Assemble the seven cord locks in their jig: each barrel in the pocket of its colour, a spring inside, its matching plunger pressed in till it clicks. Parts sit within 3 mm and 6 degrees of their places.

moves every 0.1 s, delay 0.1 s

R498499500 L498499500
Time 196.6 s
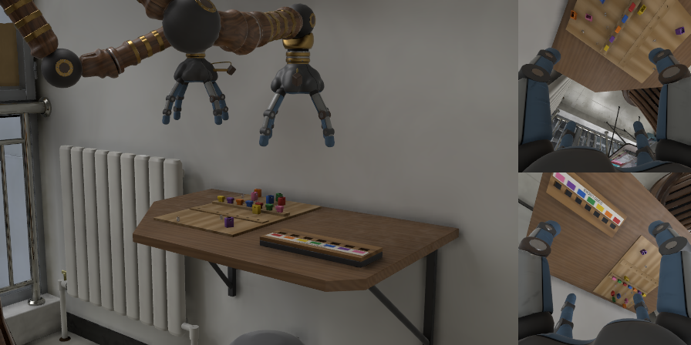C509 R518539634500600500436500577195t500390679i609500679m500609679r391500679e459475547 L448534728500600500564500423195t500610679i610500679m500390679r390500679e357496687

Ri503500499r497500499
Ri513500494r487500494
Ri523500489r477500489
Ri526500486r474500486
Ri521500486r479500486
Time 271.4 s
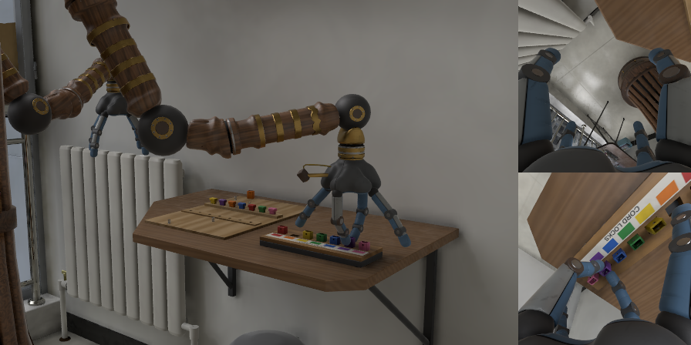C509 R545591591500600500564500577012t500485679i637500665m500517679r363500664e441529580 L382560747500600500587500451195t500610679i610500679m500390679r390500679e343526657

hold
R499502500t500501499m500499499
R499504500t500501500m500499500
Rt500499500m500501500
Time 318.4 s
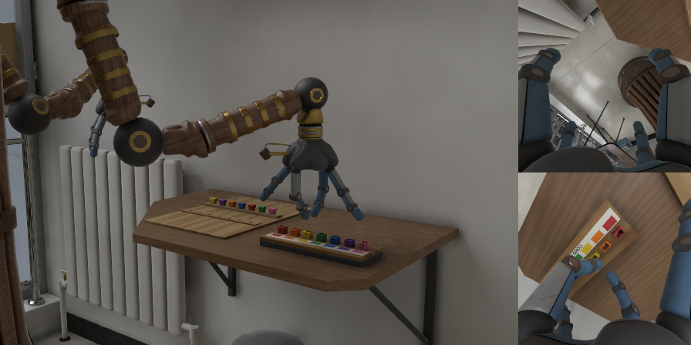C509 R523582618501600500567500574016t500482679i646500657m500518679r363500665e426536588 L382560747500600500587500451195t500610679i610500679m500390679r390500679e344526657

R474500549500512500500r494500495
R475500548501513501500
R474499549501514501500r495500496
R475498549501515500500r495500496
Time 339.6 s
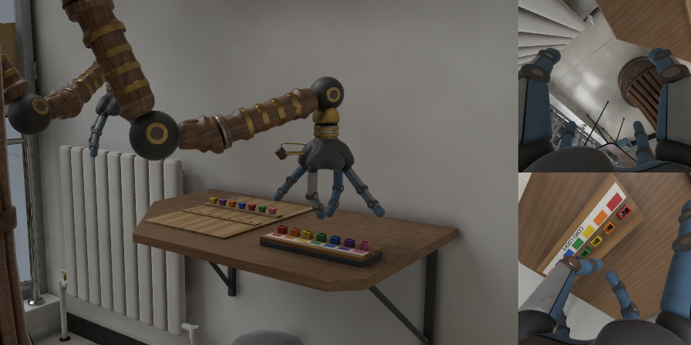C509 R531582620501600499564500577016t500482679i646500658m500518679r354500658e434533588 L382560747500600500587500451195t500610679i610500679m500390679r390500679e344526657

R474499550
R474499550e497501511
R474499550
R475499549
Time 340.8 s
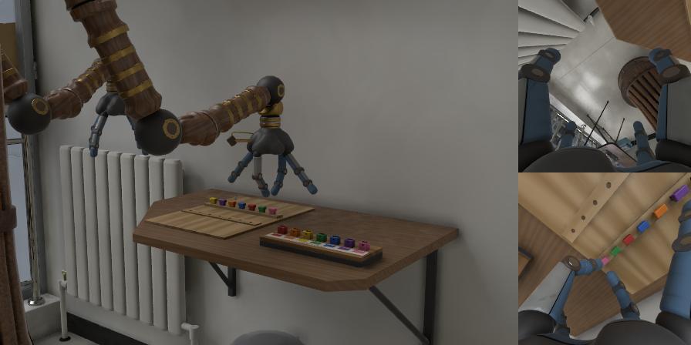C509 R500582687500600499564501577016t500482679i646500658m500518679r354500658e436532608 L382560747500600500587500451195t500610679i610500679m500390679r390500679e343526657

R474499549e511491524
R474499549e511489526
R475498550e511488528
R474498550e511487531
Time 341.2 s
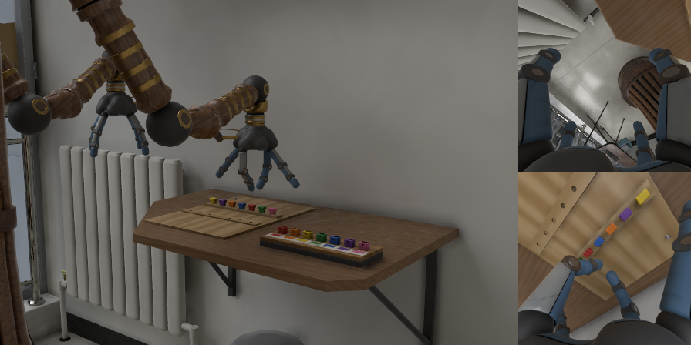C509 R491582707500600499564501577016t500482679i646500658m500518679r354500658e439529616 L382560747500600500587500451195t500610679i610500679m500390679r390500679e343526657

R475499549
R476499547
R477500544
R481504537
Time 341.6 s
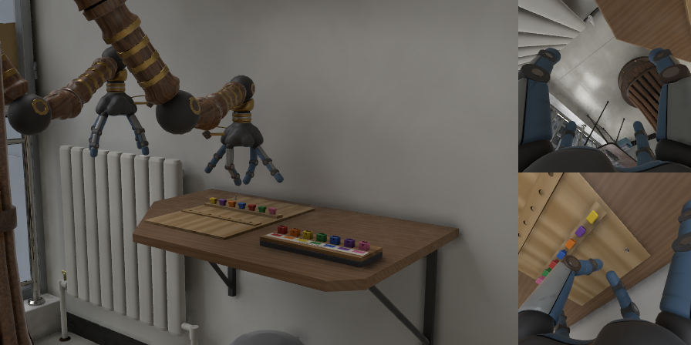C509 R481583728500600499564501577016t500482679i646500658m500518679r354500658e443523630 L382560747500600500587500451195t500610679i610500679m500390679r390500679e343526657

R486507527
R492507514
R497507505
hold
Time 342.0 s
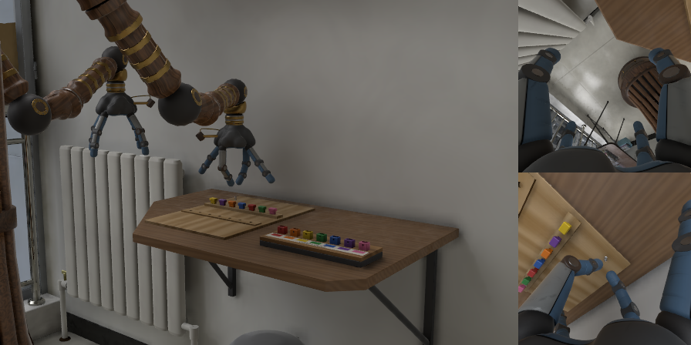C509 R477586739500600499564501577016t500482679i646500658m500518679r354500658e444518640 L382560747500600500587500451195t500610679i610500679m500390679r390500679e343526657

R499501499
hold
hold
hold
R499505499
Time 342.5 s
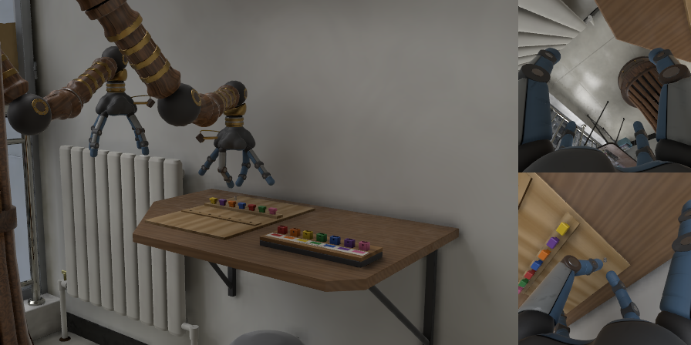C509 R476587739500600500564500577016t500482679i646500658m500518679r354500658e443519640 L382560747500600500587500451195t500610679i610500679m500390679r390500679e343526657

R500511499
R499514500
R499515500
R499514500
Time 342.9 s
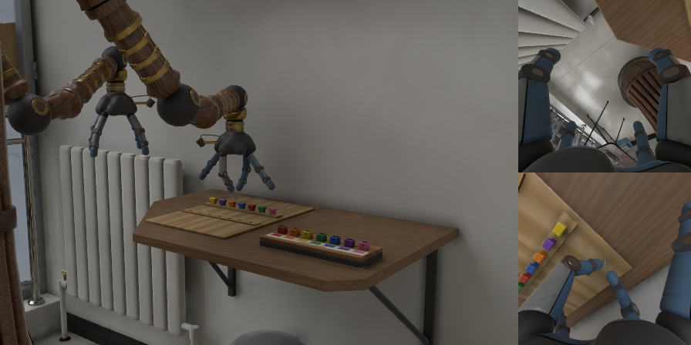C509 R477592739500600500564500577016t500482679i646500658m500518679r354500658e442519640 L382560747500600500587500451195t500610679i610500679m500390679r390500679e343526657

R499511500
R498506499
R498504499t500502500m500497500
Rt500505500m500494500
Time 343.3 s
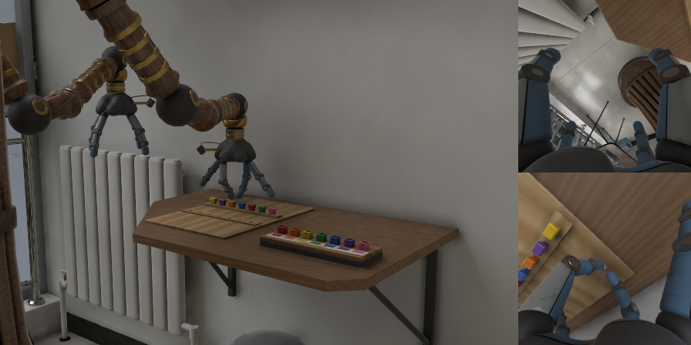C509 R477597739500600500564500577016t500482679i646500658m500518679r354500658e442519640 L382560747500600500587500451195t500610679i610500679m500390679r390500679e343526657

R499500500
Rt500505500m500494499
Rt500505500m500494499
Rt500501500m500498499
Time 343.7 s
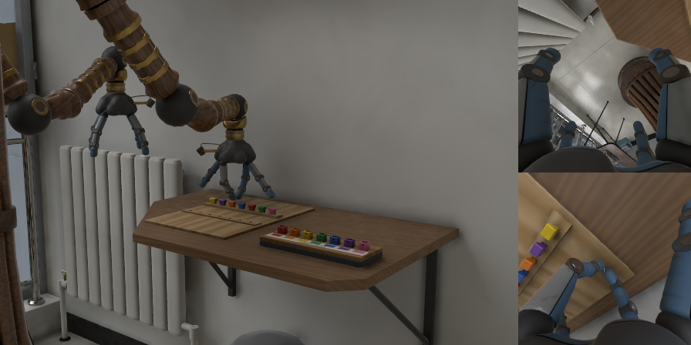C509 R477597739500600500564500577006t500487679i646500658m500512679r354500658e442519641 L382560747500600500587500451195t500610679i610500679m500390679r390500679e343526657

Rt500501498i497500503m500497497r502500502
Ri495500505r503500503
Rm500497498r504500503
R499498499i498500502r503500503
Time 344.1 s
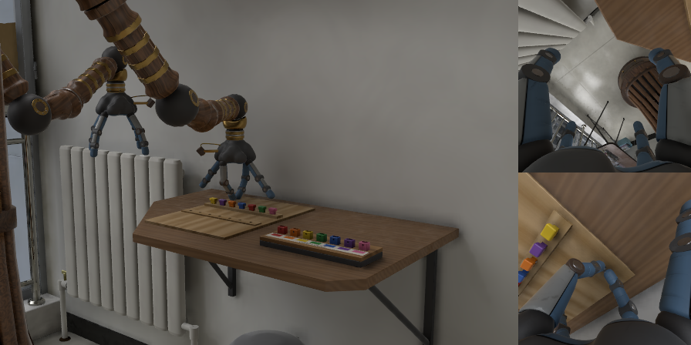C509 R477597739500600500564500577005t500487678i644500660m500512678r355500659e442519641 L382560747500600500587500451195t500610679i610500679m500390679r390500679e343526657

R499492499
R500484497i499500500r504500503
R503473490r502500502e507499492
R508465481
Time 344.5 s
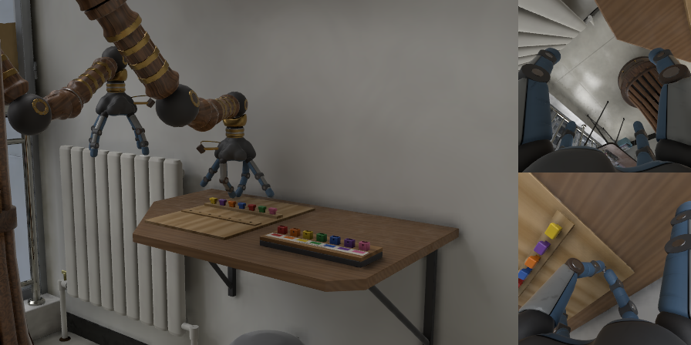C509 R477594739500600500564500577005t500487678i640500663m500512678r359500662e442519640 L382560747500600500587500451195t500610679i610500679m500390679r390500679e343526657

R516471467r502500501
R521483456r499500499
R524492451r500500499
R525497449r502500501
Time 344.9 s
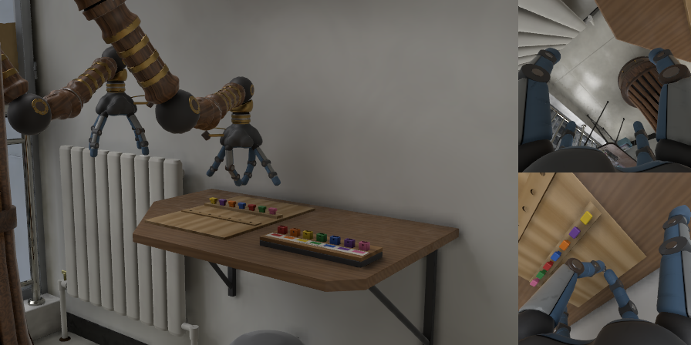C509 R483583726500600501564499577005t500487678i635500667m500512678r362500664e443523629 L382560747500600500587500451195t500610679i610500679m500390679r390500679e343526657

R525500448
R525500449
R525500449e497507474
R526499448
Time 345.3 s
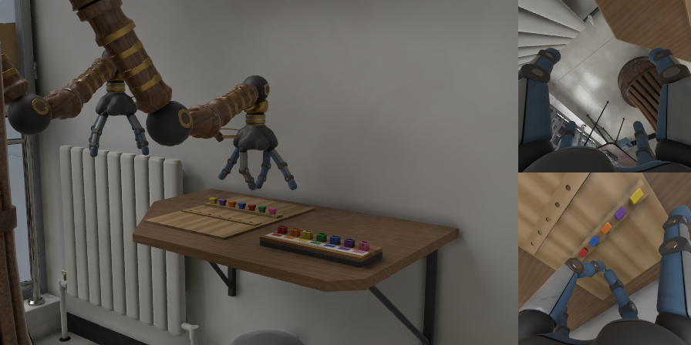C509 R494582704500600501564499577005t500487678i635500667m500512678r363500665e439529616 L382560747500600500587500451195t500610679i610500679m500390679r390500679e343526657

R526499448
R525499449
R524500449
R525499449
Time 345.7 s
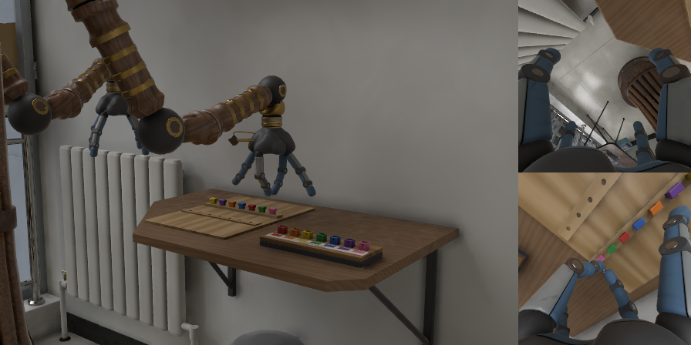C509 R506582678500600501564499577005t500487678i635500667m500512678r363500665e435533603 L382560747500600500587500451195t500610679i610500679m500390679r390500679e343526657

R525499449
R525499450
R525499450e505499483
R525499450
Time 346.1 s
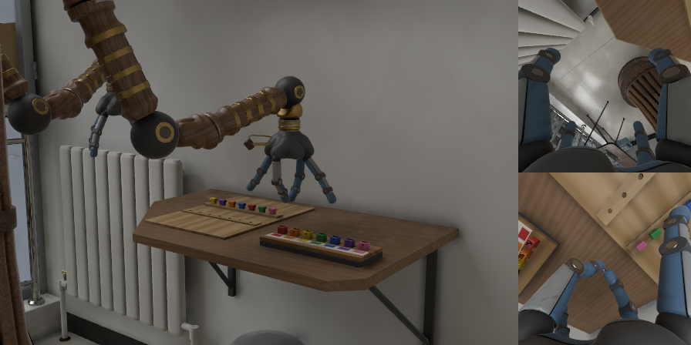C509 R517582656500600501564500577005t500487678i635500667m500512678r363500665e434533596 L382560747500600500587500451195t500610679i610500679m500390679r390500679e344526657

R525499449
R524498450
R524498450
R525499450
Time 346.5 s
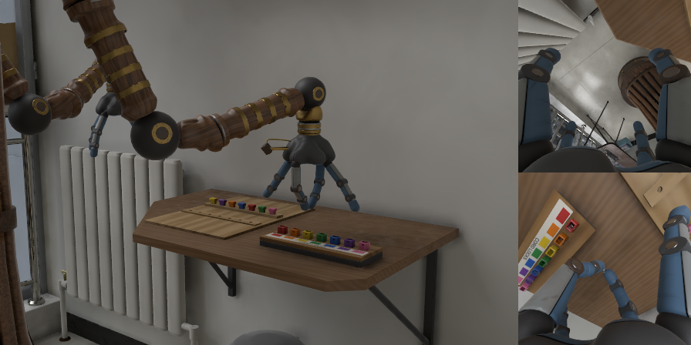C509 R527582637500600500564500577005t500487678i635500667m500512678r363500665e435533591 L383560747500600500587500451195t500610679i610500679m500390679r390500679e344526657

R525499450
R524499449e514491481
R524498449
R524498450
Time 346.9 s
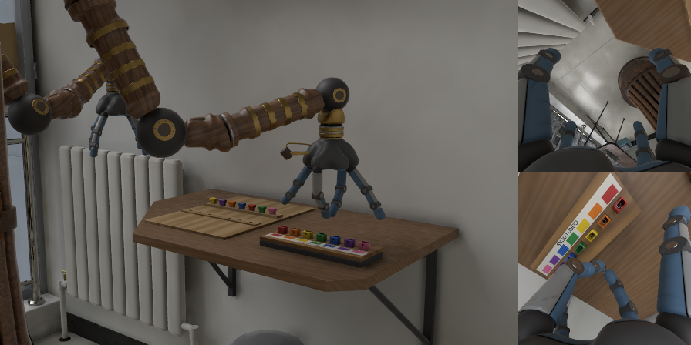C509 R538583615500600500564500577005t500487678i635500667m500512678r363500665e440530584 L382560747500600500587500451195t500610679i610500679m500390679r390500679e344526657

R523499452
R522500455
R518502462
R514504472
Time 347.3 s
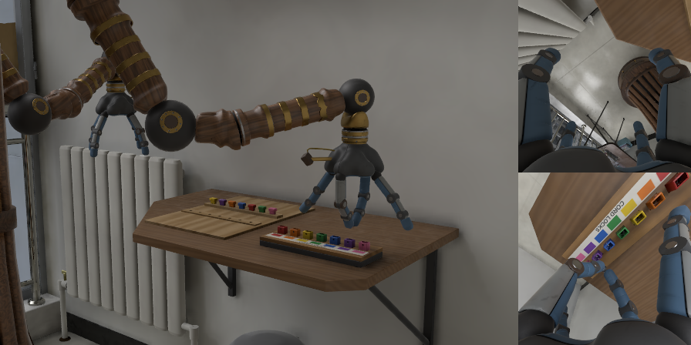C509 R549583591500600500564500577005t500487678i635500667m500512678r363500665e447524575 L382560747500600500587500451195t500610679i610500679m500390679r390500679e344526657

R507506484
R501506493
R499504498
hold
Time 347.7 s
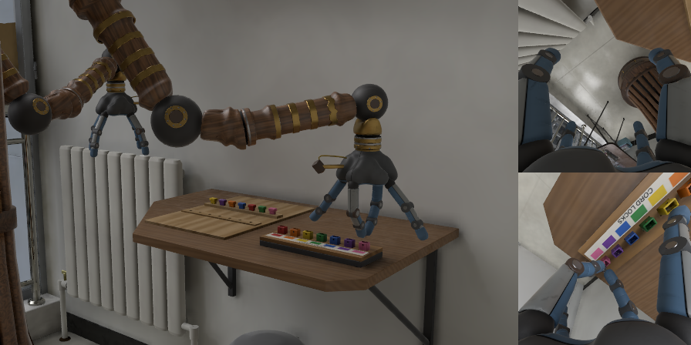C509 R552586585500600500564500577005t500487678i635500667m500512678r363500665e449523574 L382560747500600500587500451195t500610679i610500679m500390679r390500679e344526657

hold
R499501501
R499504501
R498504501
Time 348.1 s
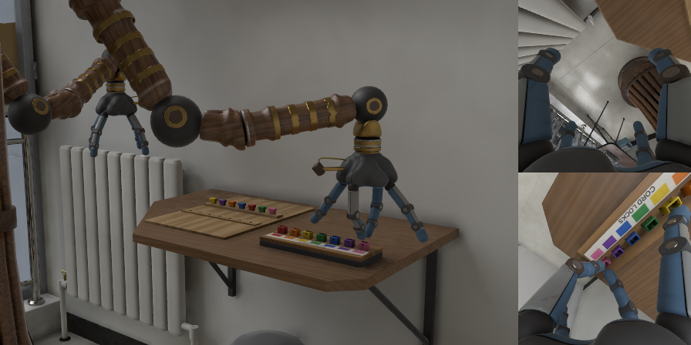C509 R553587585500600500564500577005t500487678i635500667m500512678r363500665e449523574 L382560747500600500587500451195t500610679i610500679m500390679r390500679e344526657

R498504500
hold
R499501499i505500496m500499499
Rt500501500i502500499m500499500
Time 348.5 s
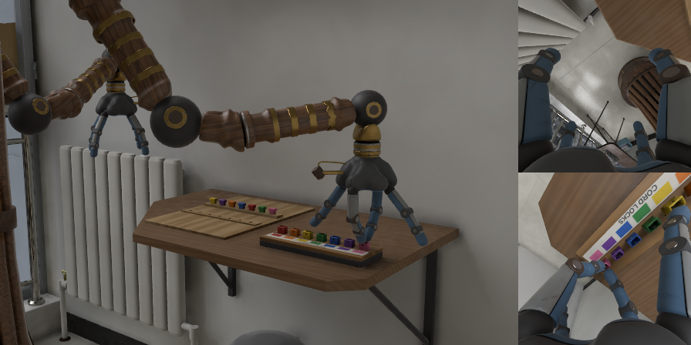C509 R552589585500600500564500577005t500487678i635500667m500512678r363500665e448524575 L382560747500600500587500451195t500610679i610500679m500390679r390500679e344526657

Rt500499500i501500500m500501500
Rt500498500m500501500
Ri499500501m500501500
Rm500501500
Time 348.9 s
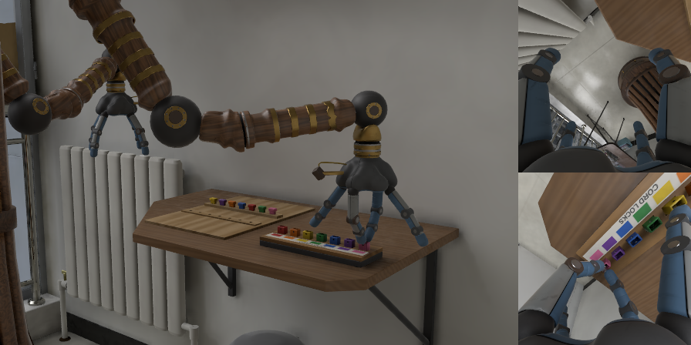C509 R553589585500600500564500577007t500485678i635500667m500513679r363500665e448524575 L382560747500600500587500451195t500610679i610500679m500390679r390500679e344526657

Ri504500497m500502500r497500498
Ri508500494m500502500r494500495
Ri508500494m500502500r493500495
Ri506500495r494500495
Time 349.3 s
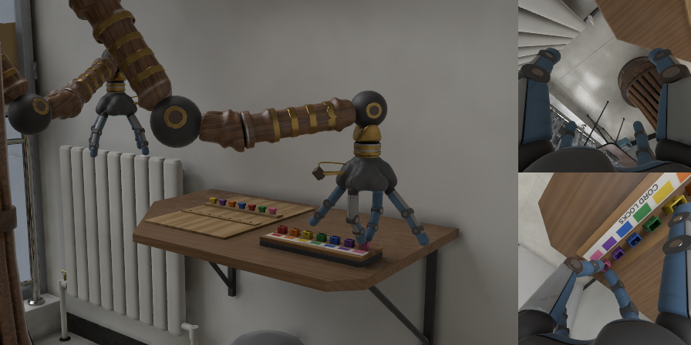C509 R552589585500600500564500577010t500485678i641500662m500515679r358500661e448524575 L382560747500600500587500451195t500610679i610500679m500390679r390500679e344526657

Ri505500496
R498498500t500497500m500503500r499500499
R498493501t500494500i502500498m500506500r495500496
R497487503r495500496
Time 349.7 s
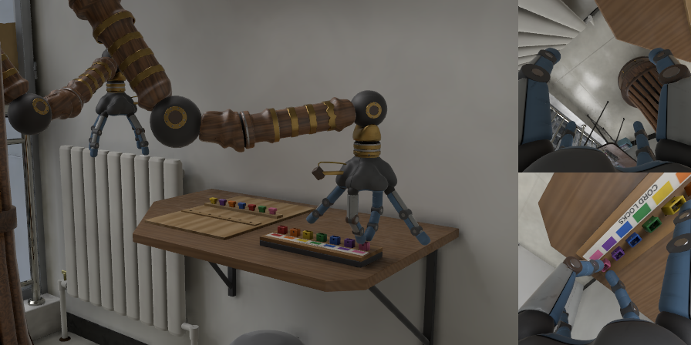C509 R552589585500600500564500577013t500483678i644500660m500516678r358500661e448524575 L382560747500600500587500451195t500610679i610500679m500390679r390500679e344526657

R491483515r498500498
R484483529i503500497e494505506
R478488540r499500499
R475494545
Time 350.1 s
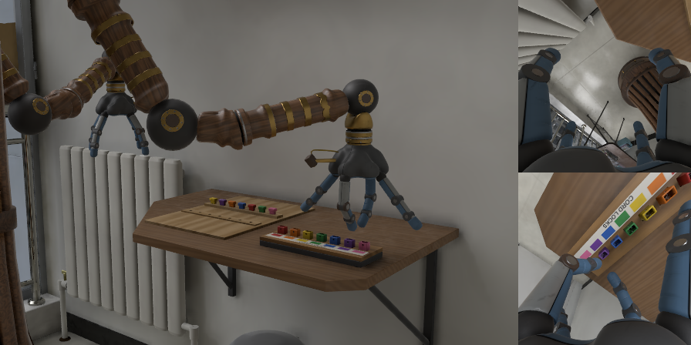C509 R547582597501600500564500577022t500479678i644500660m500521679r356500660e445527578 L382560747500600500587500451195t500610679i610500679m500390679r390500679e344526657

R473499548
R474500547
R474499547
R474499547
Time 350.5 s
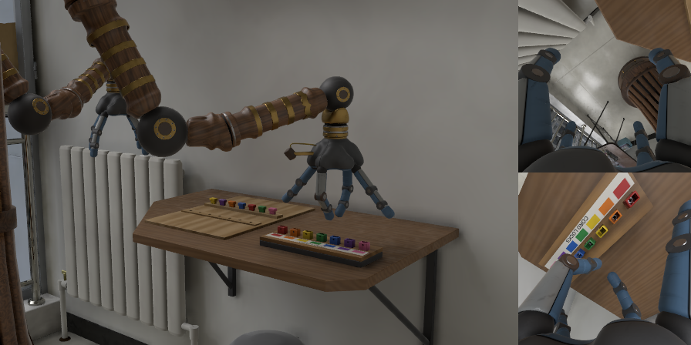C509 R538582615500600499564500577022t500479678i644500660m500521679r355500659e440530584 L382560747500600500587500451195t500610679i610500679m500390679r390500679e344526657

R474499547
R474499547
R474499547e497502512
R474499547e498501511
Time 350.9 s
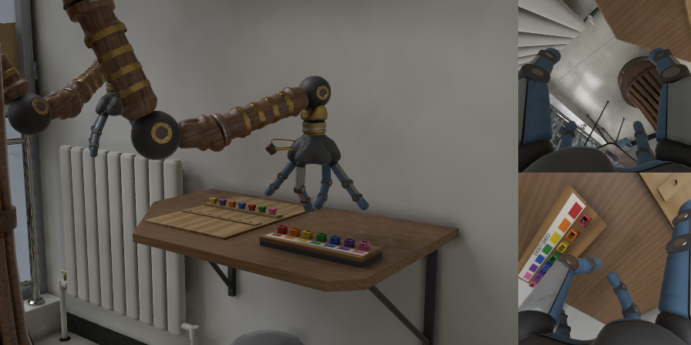C509 R527582636500600499564500577022t500479678i644500660m500521679r355500659e435533591 L382560747500600500587500451195t500610679i610500679m500390679r390500679e344526657

R474499546501499500500e499500513
R474499547
R474499547
R474499547
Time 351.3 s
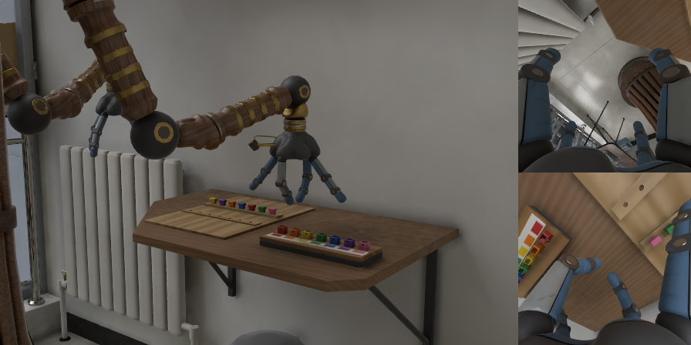C509 R517582657501600500563500577022t500479678i644500660m500521679r355500659e434533596 L382560747500600500587500451195t500610679i610500679m500390679r390500679e343526657

R476499544
R478500540
R481503533
R485506525
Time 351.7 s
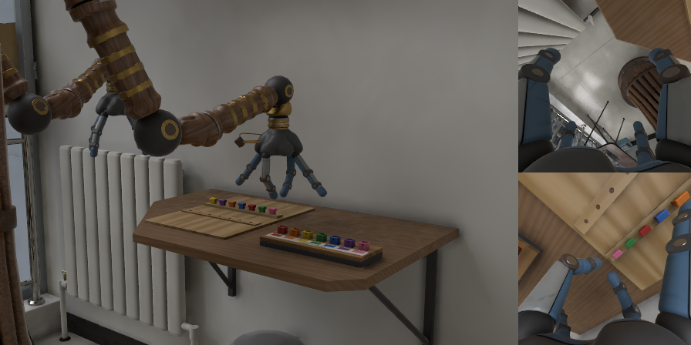C509 R507583678500600499563500577022t500479678i644500660m500521679r355500659e435532604 L382560747500600500587500451195t500610679i610500679m500390679r390500679e343526657

R491507513
R496506505
R498503500
R499501499
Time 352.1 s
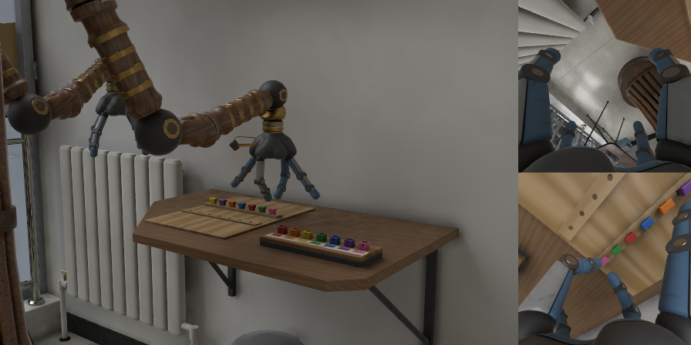C509 R505586682500600500563500577022t500479678i644500660m500521679r355500659e435532606 L382560747500600500587500451195t500610679i610500679m500390679r390500679e343526657

hold
hold
hold
R498503499
R498508499
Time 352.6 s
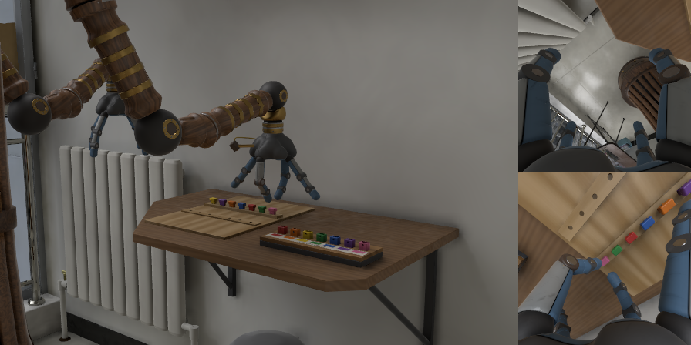C509 R505586682500600500563500578022t500479678i644500660m500521679r355500659e434533606 L382560747500600500587500451195t500610679i610500679m500390679r390500679e343526657

R499512499
R499512499
R499511499
R499510500t500502500i502500498m500498500r499500499e504499499
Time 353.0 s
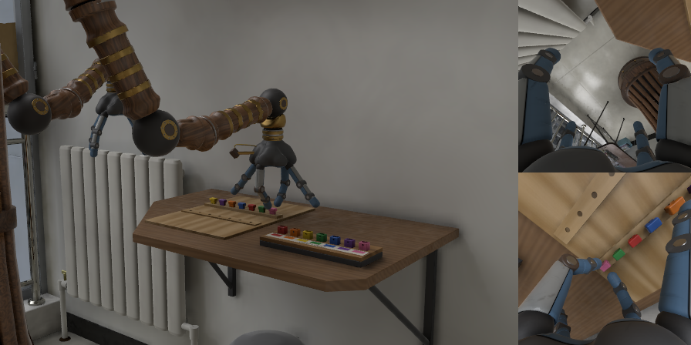C509 R505592681500600500563500578022t500479678i644500660m500521679r355500659e433533606 L382560747500600500587500451195t500610679i610500679m500390679r390500679e343526657

R498506500t500504500m500495500
R499502499
Rt500504500i503500497m500495500r498500498
Rt500504500m500495500
